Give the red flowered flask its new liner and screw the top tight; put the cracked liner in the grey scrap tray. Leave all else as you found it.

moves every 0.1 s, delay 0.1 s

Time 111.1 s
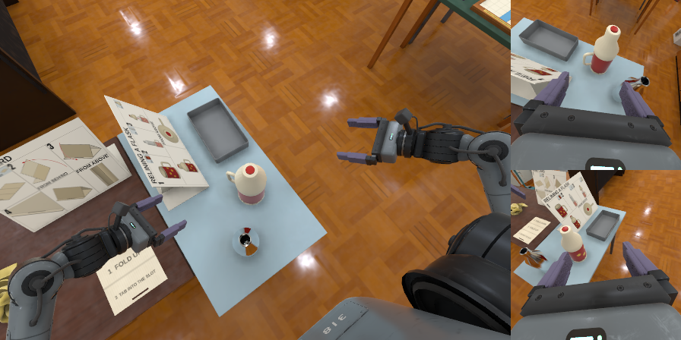C568 R560647330422551536537492592094e628624234 L443666285557561555572496431094e407628174

hold
B502500495
B505499481
B510498464
B515497450
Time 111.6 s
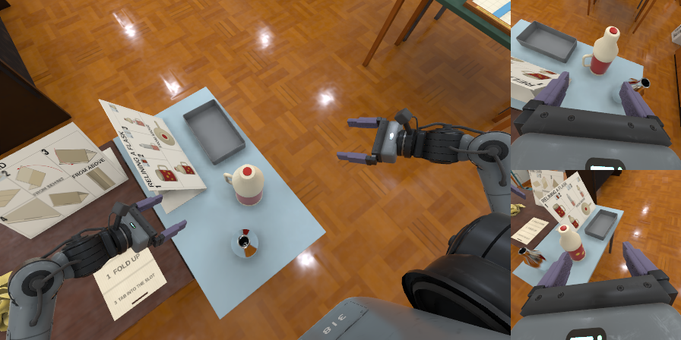C568 R560647330422551536537492592094e628624235 L442666285557561555572495431094e408628171

B518496441
B518496437
B517496440
B515497449
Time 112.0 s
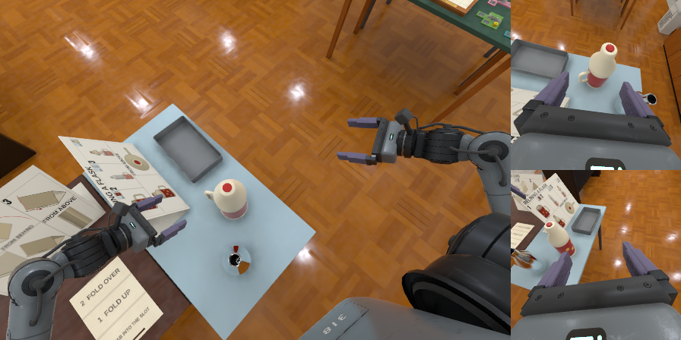C568 R560647330422551536537492592094e628624236 L443666285557561555572496431094e408628170

B511498462
B505499479
hold
hold
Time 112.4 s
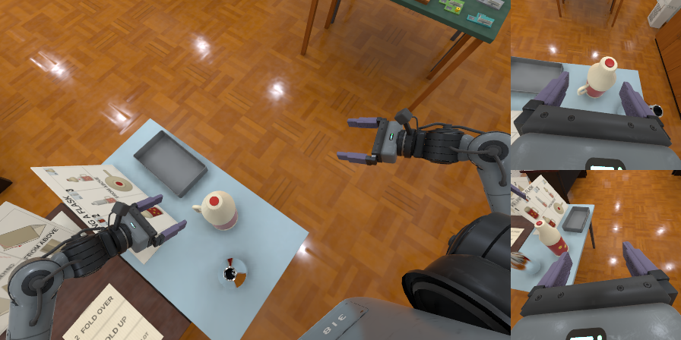C568 R560647330422551536537492592094e628624234 L443666285557561555572495431094e407628173

hold
hold
hold
R492503497492505501486 L495509506499505503460
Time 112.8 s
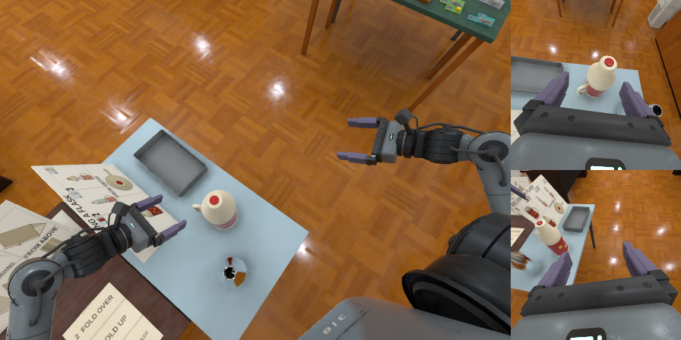C568 R560647330422551536537492592094e628624234 L443666285557561555572495431094e407628174

R483506494483511502500 L489520513497510506460
R472509492473517503500 L485532521496515508460e490485549
R466512488465523504500 L484545523496518510500e489477559
R462512487463528504500e503500522 L485554518496515509460e493475555
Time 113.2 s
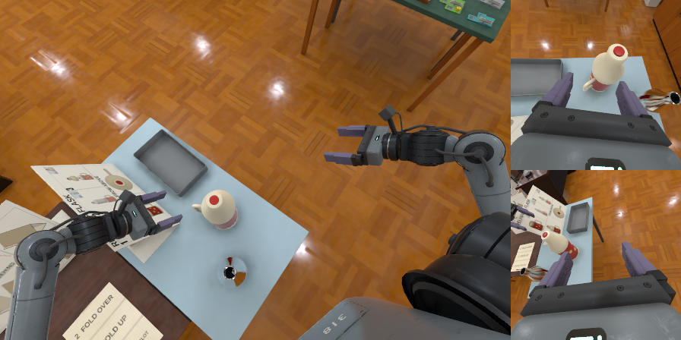C568 R549651326428561533559528576080e626627238 L437680293560570539556499417065e403622193

R462513485463530503500e505498530 L490559509496511507500e499479546
R464513485465531503500e498504536 L495559502498507505500e505486537
R464512487468531503500e491508541 L497555500499505504500e510493532
R466511487470531502500e489505547 L498543498499503503500e512497525
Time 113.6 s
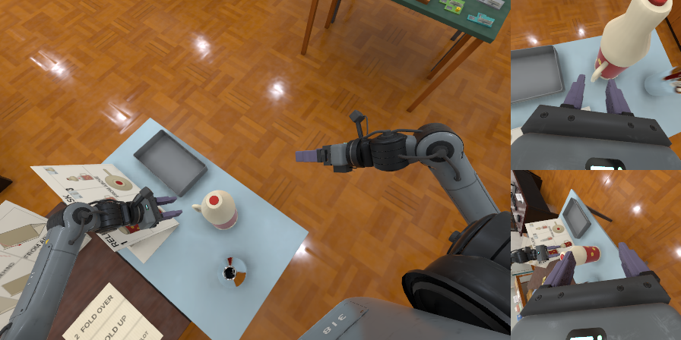C568 R534656321438573529578556527080e626628248 L434703295559575530545500411040e404616208

R468510488473531501500e492495556 L499529499499502502500e511500518
R468510488475530500500e490489563 L499518500499501502500e508501512
R470510488477530500500e484485566 L500509500
R472510489478530500500e474488561
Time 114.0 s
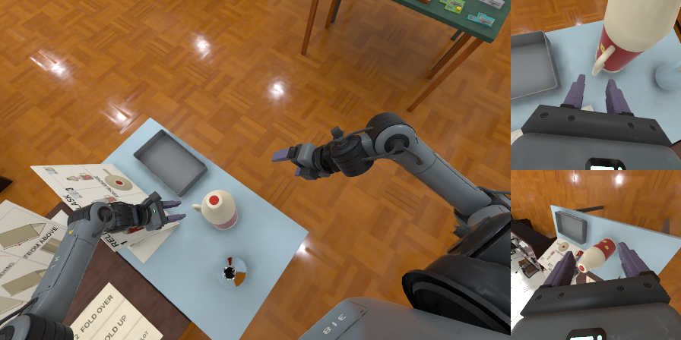C568 R520661316449583525576556467080e622627272 L434714295558577527542500409040e409615217

R474510489480528499500e466493553
R475508489483526499500e462493546
R476507490484525499500e463485546
R477508490484525499500e463477546
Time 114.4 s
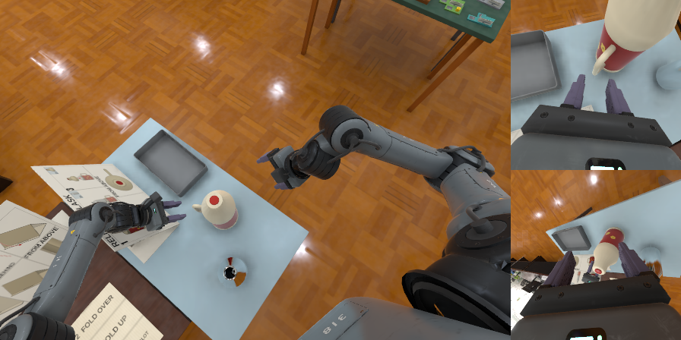C568 R508665311460589520553541425080e608623296 L434715295557577527542500409040e409616218

R478507491486526498500e461472544
R478507491487526497500e458472539
R477508491487526497500e455475532
R473509489486531497500e446475527
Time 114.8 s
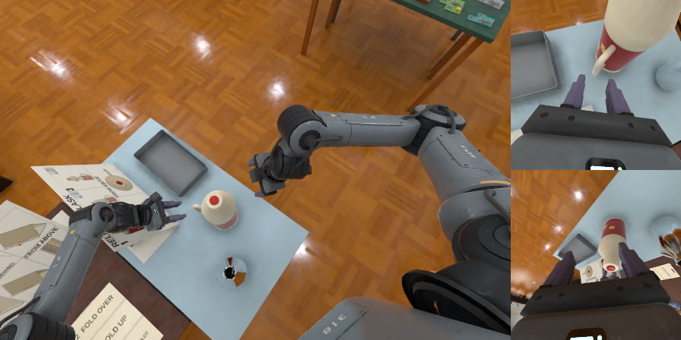C568 R498669308469594515519522404080e591612315 L434715295557577527542500409040e410616217

R469509487486536495500e439475523
R465510486486541494500e431476515
R463511485486544493500e431474509
R463511485488545492500e431472502
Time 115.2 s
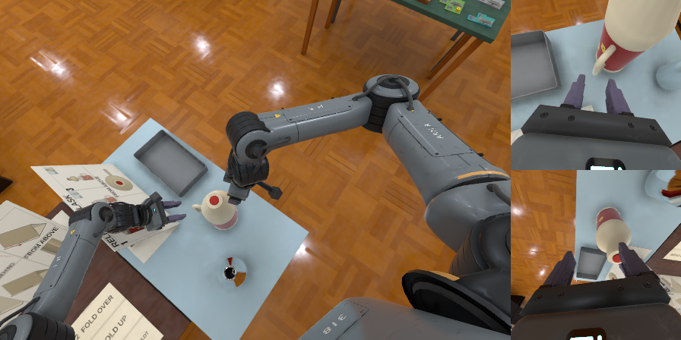C568 R482674301486599507456500410080e557598326 L434714295557577527542500409040e409616217

R464510486490544491500e434473494
R470508488493537493500e447477491
R479505492496526495500e464481492
R489503495498514497500e478488494
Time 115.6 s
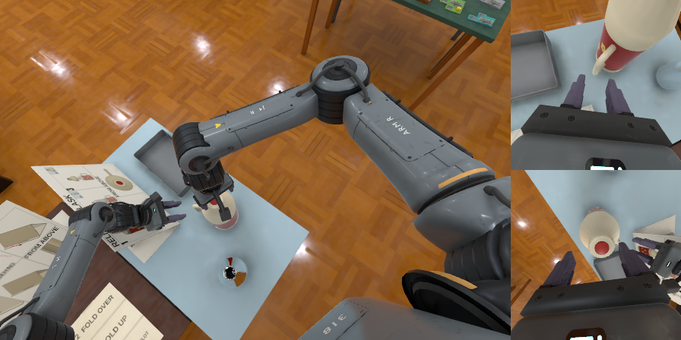C568 R470677297498600501418499443080e538590323 L434714295557577527542500409040e409616217

R496501498499505499500
R500500500500501500500
hold
R500500500500500500488
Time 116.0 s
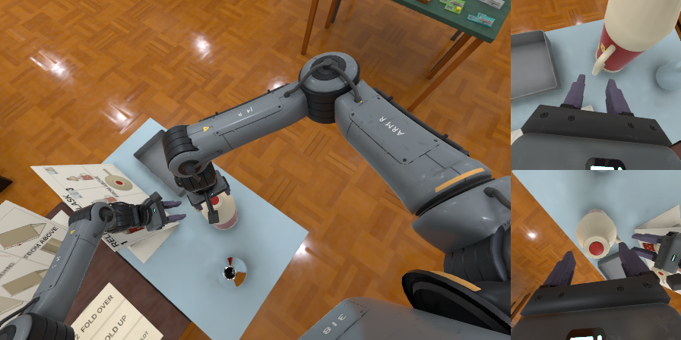C568 R468678296500600500413500450080e532587322 L434714295557577527542500409040e409616217

R500507500 L504505502
R500517500 L510513505e510502511
R500524500 L515518507500501500500e516503516
R500525500 L515520508e521505518
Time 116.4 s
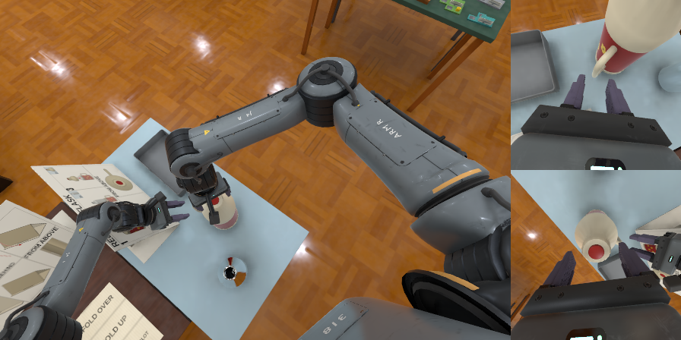C568 R468683296500600500413500451079e532589321 L437718296558577526542500409040e412616220

R500524500 L515521508e524507518
R500521500 L516521507e527507517
R500514500 L514519506e527508515
L511516506e525508512
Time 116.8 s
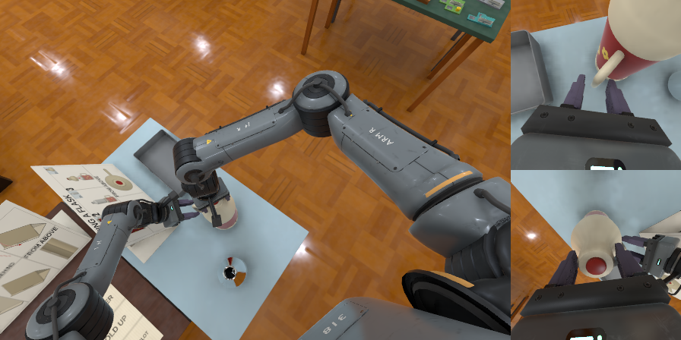C568 R468693296500600500413500451068e531594319 L444727300558577526541500409040e422619228

L507510504e517505507
hold
hold
R500500500500500500460 L499501500500500500460
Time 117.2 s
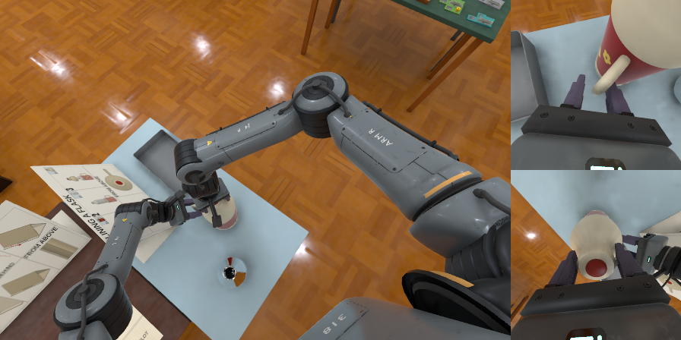C568 R468693296500600500413500450068e531595319 L446731301558577526542500409040e430621231

R501500500500500500460
R500500500500500500460
R499500500500500500460
R500500500500500500490
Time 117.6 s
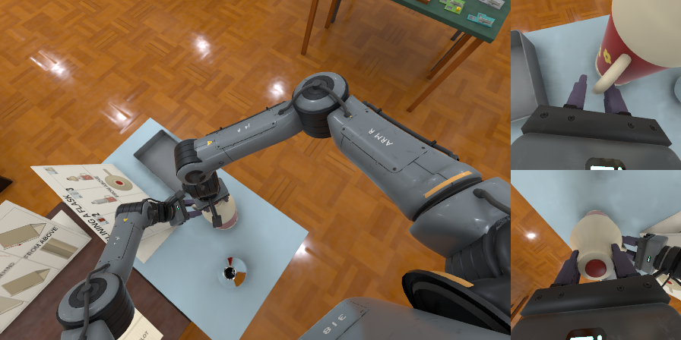C568 R468693296500600500413500451056e531595319 L446731301558577526542500409027e431621232

R500500500500500501490
R500500500500500501490
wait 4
R500500500500484500500
R500500500500466500500
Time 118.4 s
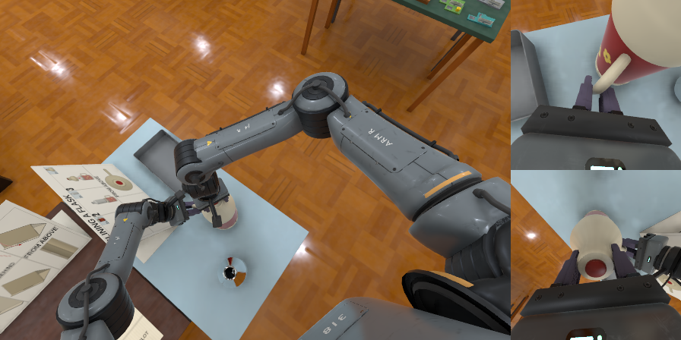C568 R468693296500600500413500451055e531595319 L446731301558577526542500409018e431621232

R500500500500453501500e496486503
R500500500500445501500
R500500499500442500500
R500500499500441500500e491481500
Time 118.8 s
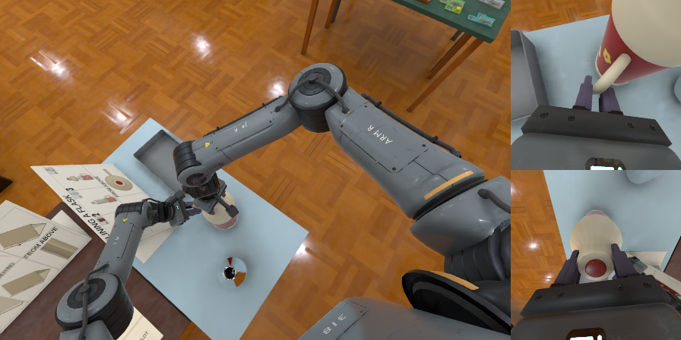C568 R468693296500600500462500408055e528589319 L446731301558577526542500409018e430621232

R500500500500442500500
R500500499500442500500
R500499500500442500500e490481498
R500499500500442500500
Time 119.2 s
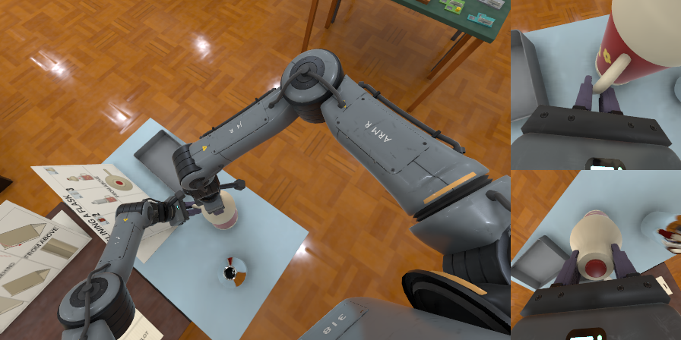C568 R468693296500600500548500412055e524582319 L446731301558577526541500409018e431621232

R500500499500442500500
R500499500500441500500
R501499500500441500500e493491497
R500499500500442500500e498497499
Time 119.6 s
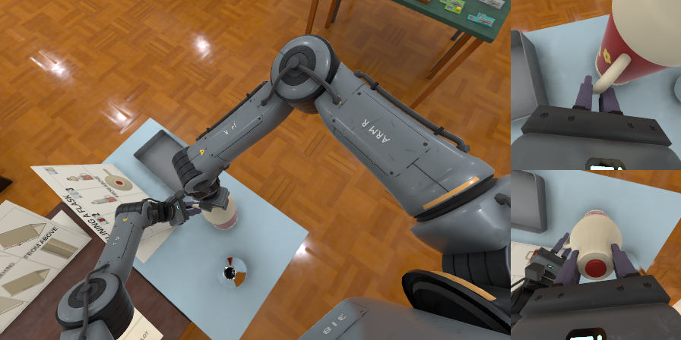C568 R468693296500600500598500483055e520574318 L446731301558577526542500409018e430621232

R500499500500442500500
R500499500500442500500
R500499500500442500500e495493497
R500499500501442500500e500500500
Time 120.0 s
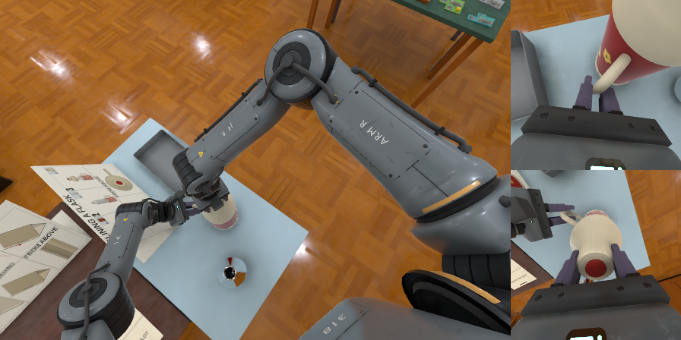C568 R468693296500600500575500566055e517570316 L446731301558577526542500409018e431621232

R500499500500442500500e500501500
R500499500500442500500e500500500
R500499500500441500500e499498499
R500499500500441500500e500499500
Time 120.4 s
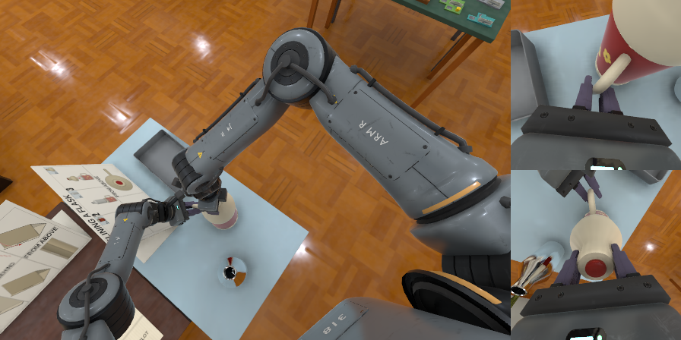C568 R468693296500600500497500600055e517571316 L446731301558577526541500409018e431621232

R500499500500442500500e500500500
R500499500500442500500e501499500
R500499500500442501500e501499501
R500499500500442500500e499497499
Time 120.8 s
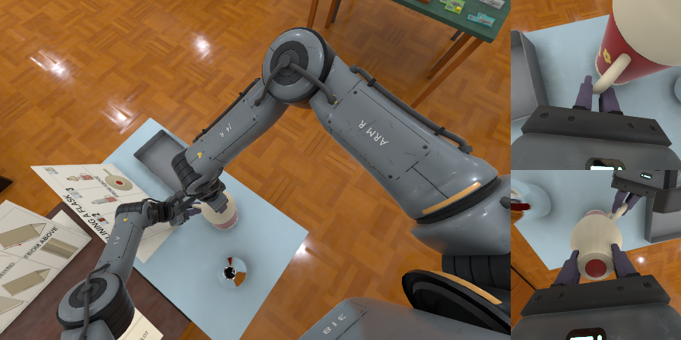C568 R468692296500600500420500560055e517570316 L446731301558577526541500409018e431621232

R500499500500442500500
R500499500500443501500
R500499499500450501500
R499499498500461500500e479475480 L500500500
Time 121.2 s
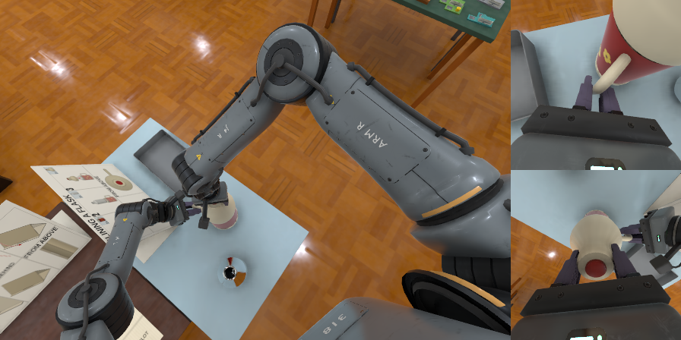C568 R468692296500600500403500476055e514566314 L446731301558577526542500409018e430621232

R500499499500478500500e481477481
R500499499
hold
hold
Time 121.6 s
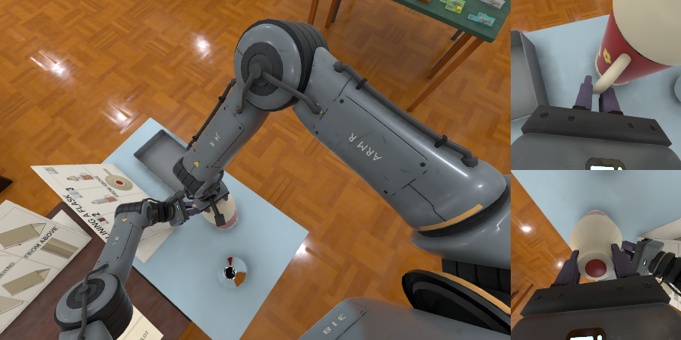C568 R468692296500600500418500442055e508559308 L446731301558577526541500409018e430621232

R500499500500500500511
hold
hold
hold
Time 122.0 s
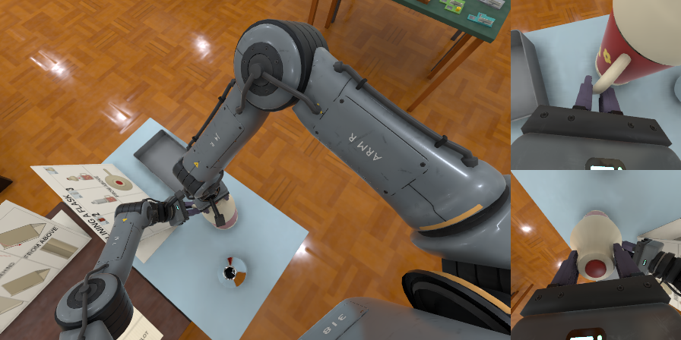C568 R468692296500600500418500442066e508559308 L446731301558577526542500409018e430621232

R500500501500502500500
R500501501500515500500
R500501501500531500500
R500501500500544500500e518521518
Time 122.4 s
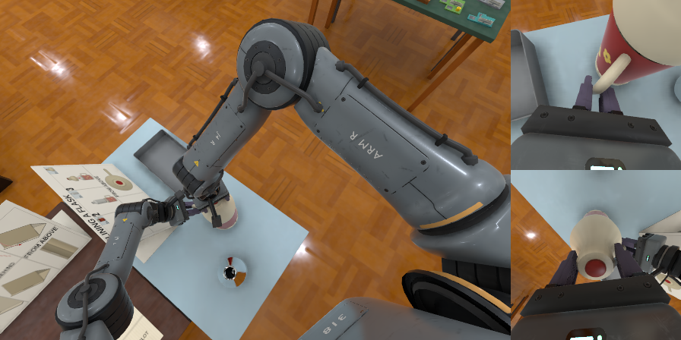C568 R468692296500600500410500456066e509560309 L446731301558577526542500409018e430621232

R500500500500553500500e528532523
R501500500500556500500e529537521
R501500501500556500500
R501501500500556500500
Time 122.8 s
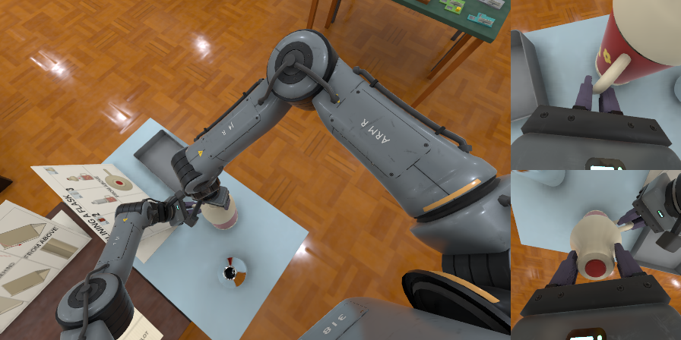C568 R468692296500600500406500534066e519572317 L446731301558577526541500409018e430621232

R500500500500557500500
R500500500500557500500
R500500500500556500500
R500501500500556500500
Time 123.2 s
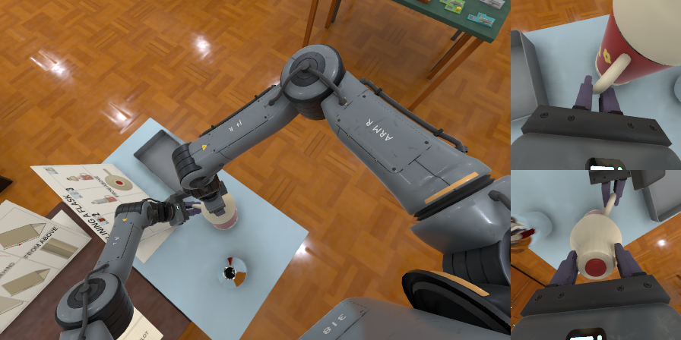C568 R468692296500600500465500594066e525581319 L446731301558577526542500409018e430621232

R500501500500556500500
R499500500500557500500e507513500
R499500500500557500500
R500500500500557500500
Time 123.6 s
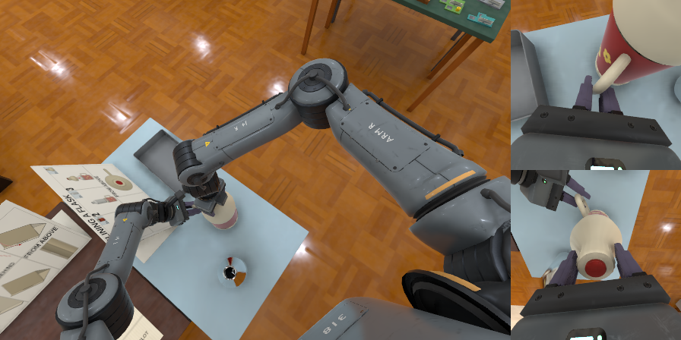C568 R468692296500600500549500587066e529588320 L446731301558577526542500409018e430621232

R501500500500556500500
R500500500500556500500e504512498
R500500500500557499500e501506498
R500500500500557499500e501503499
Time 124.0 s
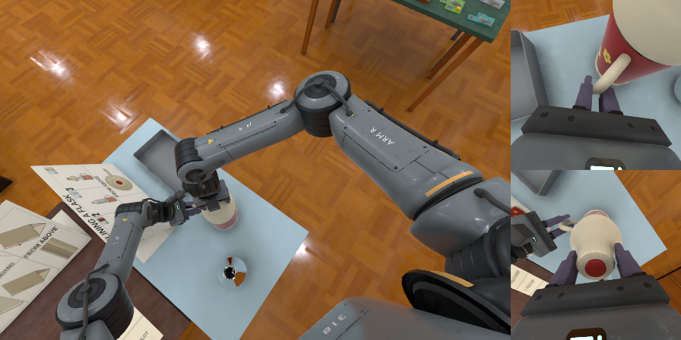C568 R468692296500600500598500519066e532595319 L446731301558577526542500409018e430621232

R500500500500556500500e499499500
R500500500500556500500e500500500
R500500500500557500500e500500500
R500500500500557500500e499499500
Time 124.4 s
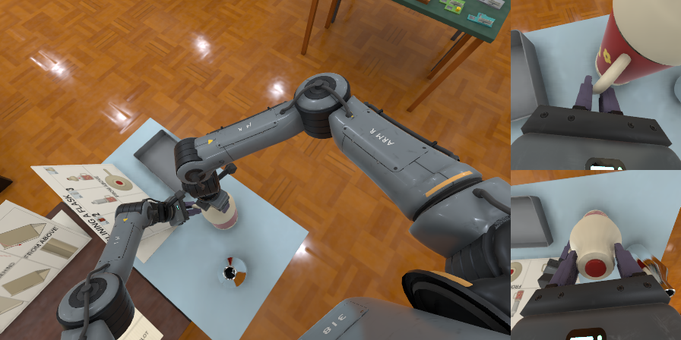C568 R468692296500600500578500438066e532595319 L446731301558577526541500409018e431621232

R500500500500556500500e500497501
R500500500500557500500e500500500
R500500500500557500500e501501500
R500500500500556500500e502502500
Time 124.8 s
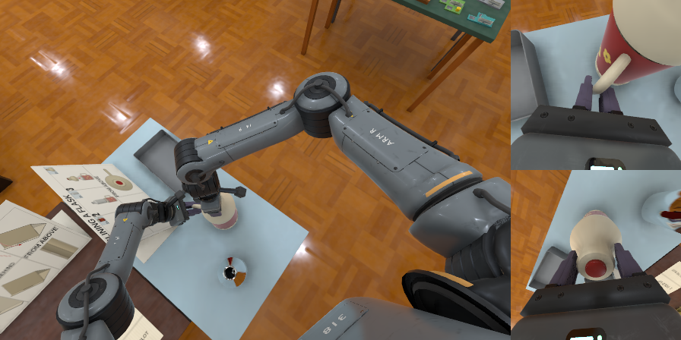C568 R468692296500600500503500400066e532595319 L446731301558577526542500409018e431621232

R500500501500556500500
R500500501499557500500
R501500500499555500500e505512497
R500500500500543500500
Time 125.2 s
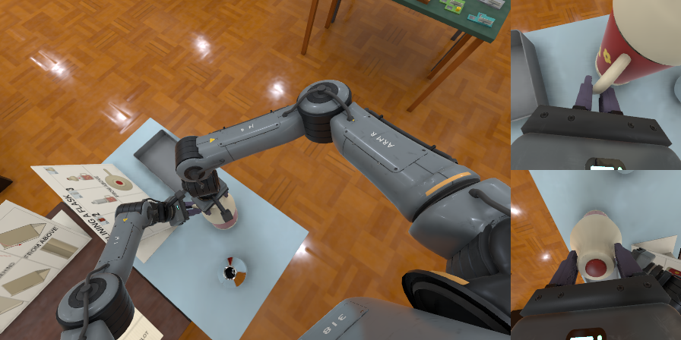C568 R468692296500600500426500433066e533599318 L446731301558577526542500409018e431621232

R499500499500531500500e504516494
R500501500500522500460e509532487
R500501501500512500460e508526489
R501501501500504500460
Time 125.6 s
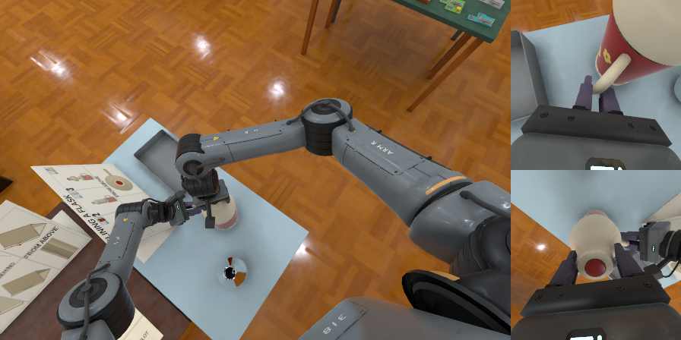C568 R468692296500600499404500471066e536607315 L446731301558577526542500409018e431621232

hold
R500500500
R500500499500499500460
R500500500500497500490
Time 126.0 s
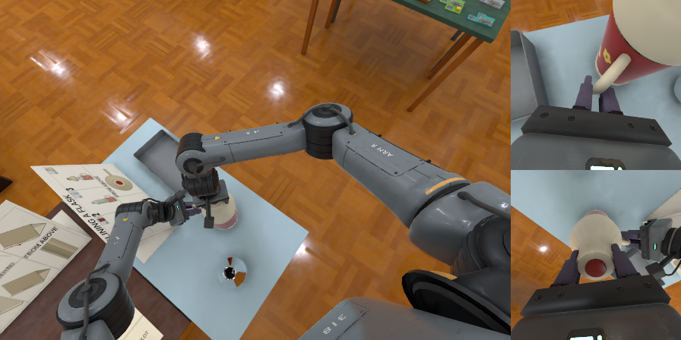C568 R468692296500600500404500472056e536609314 L446731301558577526542500409018e431621232

R500500500500484500490e496485507
R500500500500469500490e490468513
R500500500500456500500e490467512
R500500500500447500500
